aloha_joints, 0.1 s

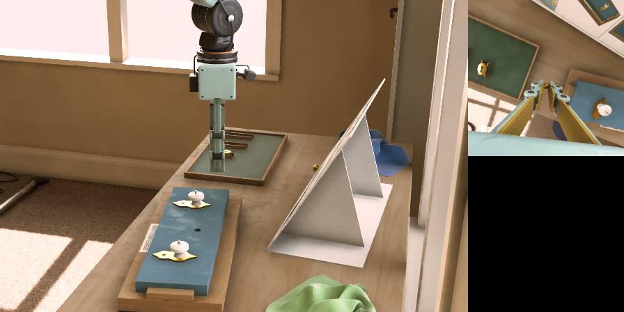R joints -29 45 107 0 28 34, 685 364 81, 0 0 -100, -8 -100 0, 13. Torso joints 155. Base. Camera 558 -1182 705, 10 92 -37, 99 -10 1
[-0.509, 0.779, 1.875, -0.005, 0.486, 0.597, 0.08, 0.155, 0.000, 0.000, 0.000]

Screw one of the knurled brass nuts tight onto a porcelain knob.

[-0.508, 0.774, 1.874, -0.005, 0.493, 0.579, 0.00, 0.155, 0.000, 0.000, 0.000]
